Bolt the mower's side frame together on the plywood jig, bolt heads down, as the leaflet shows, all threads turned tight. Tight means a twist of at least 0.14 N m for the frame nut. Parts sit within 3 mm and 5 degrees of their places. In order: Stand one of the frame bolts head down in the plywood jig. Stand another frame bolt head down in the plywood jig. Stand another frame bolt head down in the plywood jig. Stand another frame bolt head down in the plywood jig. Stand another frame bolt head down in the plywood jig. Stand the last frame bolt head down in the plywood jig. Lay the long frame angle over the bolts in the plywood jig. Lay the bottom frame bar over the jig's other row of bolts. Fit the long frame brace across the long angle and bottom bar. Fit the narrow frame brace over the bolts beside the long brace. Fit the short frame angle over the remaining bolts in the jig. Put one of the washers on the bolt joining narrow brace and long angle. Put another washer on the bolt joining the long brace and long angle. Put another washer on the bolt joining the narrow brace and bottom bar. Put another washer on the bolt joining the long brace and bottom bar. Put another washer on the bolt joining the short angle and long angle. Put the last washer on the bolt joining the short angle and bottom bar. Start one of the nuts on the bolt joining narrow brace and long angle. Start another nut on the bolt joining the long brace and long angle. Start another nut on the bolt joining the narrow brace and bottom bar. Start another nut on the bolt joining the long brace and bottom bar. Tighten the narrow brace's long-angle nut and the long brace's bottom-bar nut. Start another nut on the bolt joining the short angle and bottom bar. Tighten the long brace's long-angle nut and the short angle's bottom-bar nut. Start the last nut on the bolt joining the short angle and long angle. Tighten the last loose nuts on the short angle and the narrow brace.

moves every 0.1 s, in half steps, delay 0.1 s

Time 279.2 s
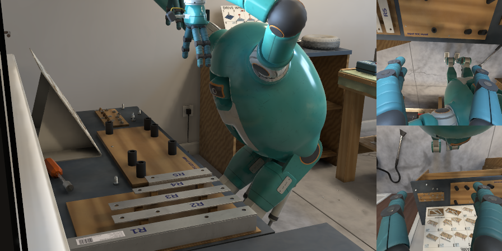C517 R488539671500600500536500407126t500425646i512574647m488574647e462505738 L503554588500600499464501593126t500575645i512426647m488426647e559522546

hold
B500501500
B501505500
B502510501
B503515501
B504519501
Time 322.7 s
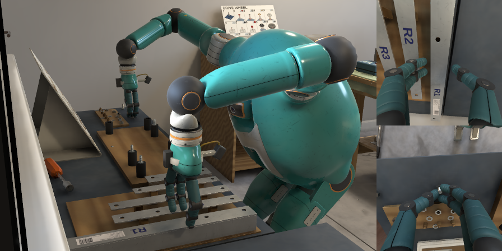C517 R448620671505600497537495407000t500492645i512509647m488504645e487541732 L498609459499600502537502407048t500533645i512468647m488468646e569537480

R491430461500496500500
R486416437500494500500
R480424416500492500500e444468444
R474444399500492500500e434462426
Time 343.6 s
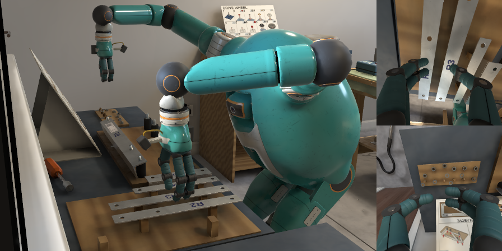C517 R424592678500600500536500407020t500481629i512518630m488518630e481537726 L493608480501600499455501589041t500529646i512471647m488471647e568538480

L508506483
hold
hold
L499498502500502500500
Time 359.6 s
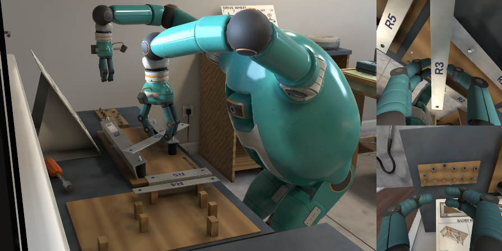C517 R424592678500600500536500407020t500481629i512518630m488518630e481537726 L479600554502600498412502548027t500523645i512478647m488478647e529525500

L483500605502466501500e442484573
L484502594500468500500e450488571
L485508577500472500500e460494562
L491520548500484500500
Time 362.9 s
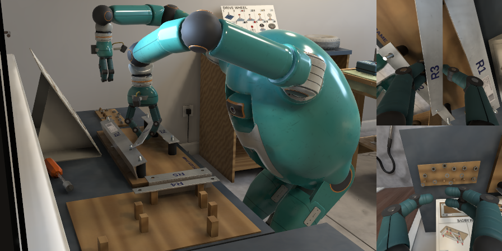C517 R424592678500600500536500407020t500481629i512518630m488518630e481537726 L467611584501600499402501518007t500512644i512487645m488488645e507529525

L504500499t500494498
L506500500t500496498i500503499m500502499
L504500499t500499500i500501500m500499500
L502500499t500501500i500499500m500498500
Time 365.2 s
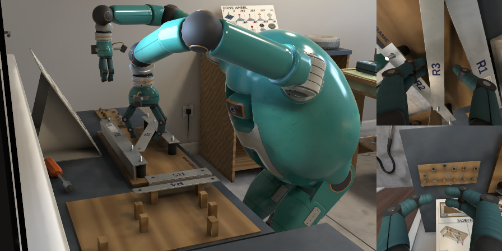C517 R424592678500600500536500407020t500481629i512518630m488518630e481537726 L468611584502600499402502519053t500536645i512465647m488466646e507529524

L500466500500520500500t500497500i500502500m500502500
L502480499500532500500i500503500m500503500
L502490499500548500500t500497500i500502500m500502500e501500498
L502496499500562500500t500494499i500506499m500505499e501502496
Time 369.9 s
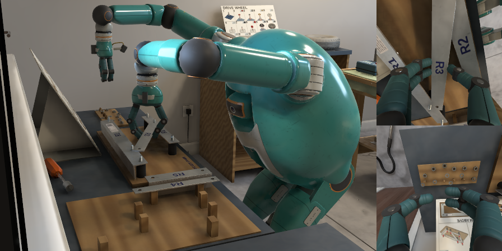C517 R424592678500600500536500407020t500481629i512518630m488518630e481537726 L470610584498600500600502490028t500523645i512479646m488478646e506543517

L500498500
L500494500496500499500
L500488500494500500500
L501488502494500500500
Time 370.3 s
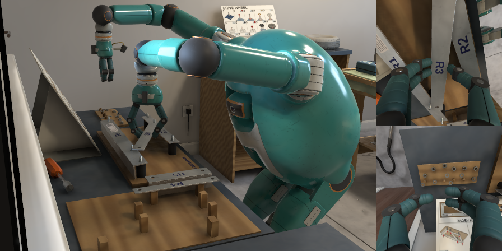C517 R424592678500600500536500407020t500481629i512518630m488518630e481537726 L470610584498600498600502490028t500523645i512479647m488479646e506542518

L499490502494500500500
L496492501496502501500
L494494502498506501500
L494498502498508501500
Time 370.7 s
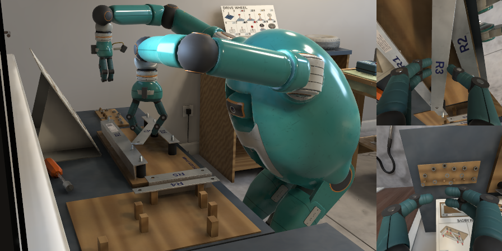C517 R424592678500600500536500407020t500481629i512518630m488518630e481537726 L469608584498600495599502489028t500523645i512479647m488479646e505540520

L492500502500508500500
L490500501500508500500
L492500502500508500500
L496500501
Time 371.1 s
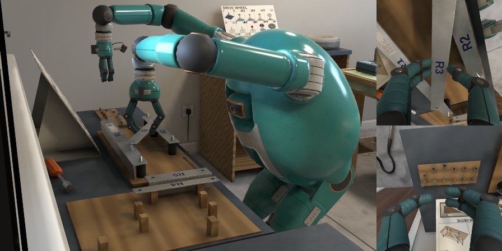C517 R424592678500600500536500407020t500481629i512518630m488518630e481537726 L467608585497600494599502484028t500523645i512479647m488479646e504541521

hold
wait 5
L501500498502498499500
L501502496504498499500
L501504498506500498500
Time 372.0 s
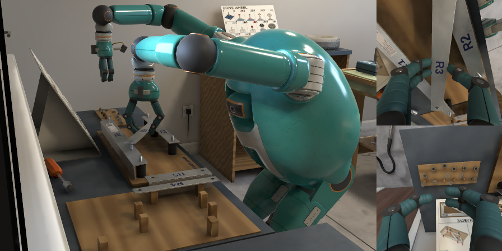C517 R424592678500600500536500407020t500481629i512518630m488518630e481537726 L467608585497600495598502482028t500523645i512479647m488479646e504541521

L500504500506500498500
L500504500504500499500
L499504498
L499502498502500499500
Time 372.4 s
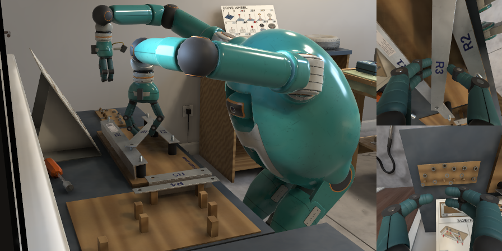C517 R424592678500600500536500407020t500481629i512518630m488518630e481537726 L467609584498600499598501483028t500523645i512479647m488479646e505542519

L500502500
hold
hold
hold
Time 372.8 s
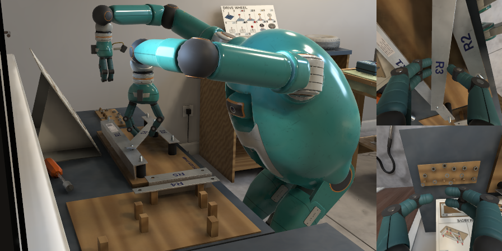C517 R424592678500600500536500407020t500481629i512518630m488518630e481537726 L467609584499600500598501483028t500523645i512479647m488479646e505543519

L500502500502500499500
L500506500
L499508498504500501500
L499508498
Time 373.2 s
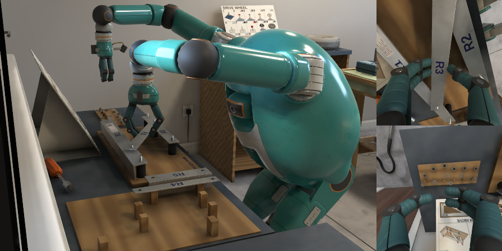C517 R424592678500600500536500407020t500481629i512518630m488518630e481537726 L467610584499600501598501483028t500523645i512479647m488479646e505544519

L500506500502500499500
hold
hold
hold
hold
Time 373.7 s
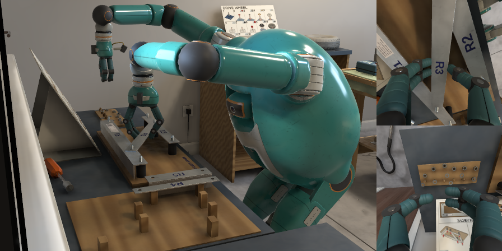C517 R424592678500600500536500407020t500481629i512518630m488518630e481537726 L467611584499600502598501483028t500523645i512479647m488478646e505545518

Lt500494498i500505499m500504499
Lt500499500i500501500m500501500
Lt500501500i500499500m500499500
Lt500503500i500497500m500497500
Lt500504500i500496500m500496500
L501498498t500499500i500500499m500500499
L502484493500496500500i500500499m500501500
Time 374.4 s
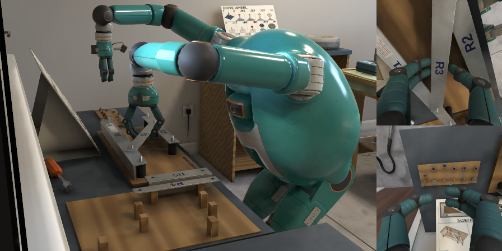C517 R424592678500600500536500407020t500481629i512518630m488518630e481537726 L467611584499600502598501483034t500527645i512476647m488475646e505545518

L504468484500488500500t500498500i500501500
L509466460500468500500
L515472431500448500500e540474453
L519476409500434500500m500499500e557472437
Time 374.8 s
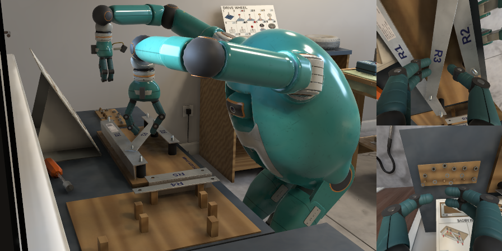C517 R424592678500600500536500407020t500481629i512518630m488518630e481537726 L469605578499600502600501500031t500525645i512476647m488477646e508542514

L523478400498426501500
L523484395498422499500
L523492393499420498500
L522498391499420498500
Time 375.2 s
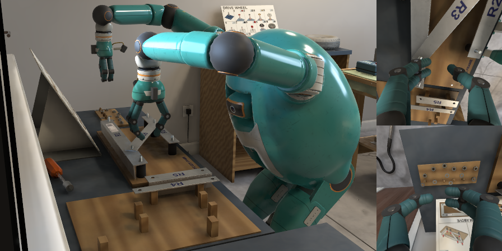C517 R424592678500600500536500407020t500481629i512518630m488518630e481537726 L473601555498600500584502554032t500525645i512476647m488476646e522537500

L524500391499422498500e574494453
L524502389499420498500e574494460
L524504391498420499500
L521514396498424499500
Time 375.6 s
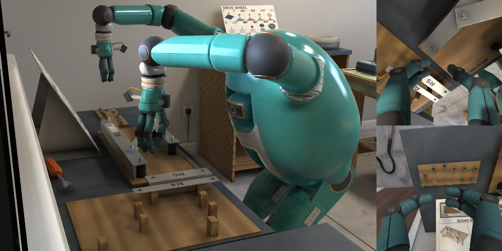C517 R424592678500600500536500407020t500481629i512518630m488518630e481537726 L478601531499600499538501592032t500525645i512476647m488476646e539536489

L521524400499424498500
L518528407500428500500
L516530418498436501500
L513524438498450499500
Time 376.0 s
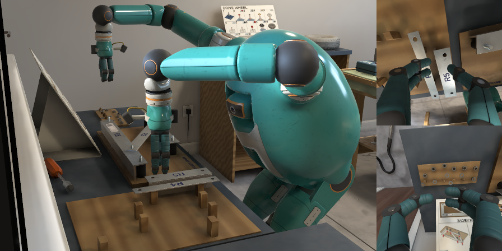C517 R424592678500600500536500407020t500481629i512518630m488518630e481537726 L483606509500600499483501599032t500525645i512476647m488476646e552539483

L509516460499468498500e515502495
L503508482500484500500e508494500
L501502496e502494501
hold
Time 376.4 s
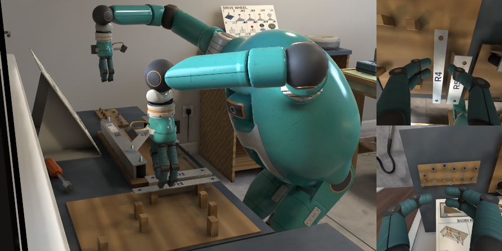C517 R424592678500600500536500407020t500481629i512518630m488518630e481537726 L485609502501600498462502593032t500525645i512476647m488476646e556540482

hold
hold
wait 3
L514504504
L530508510500502500500
